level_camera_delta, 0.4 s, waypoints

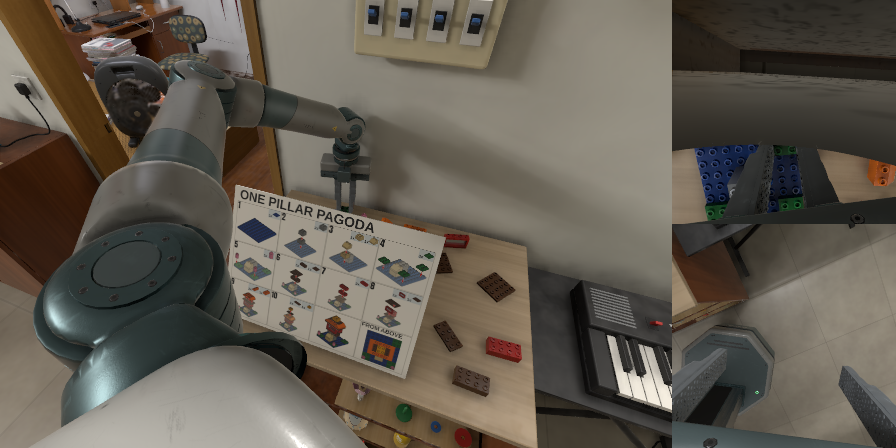R 478 370 -85, 0 100 0, 61 0 -79, 128. L 25 638 709, 0 100 0, 99 0 -15, 25. Base. Head 52 45. Camera 1474, 0 71 71, 100 0 0

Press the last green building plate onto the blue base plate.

R500500500 L500506498501501500476 B500500500 E500500
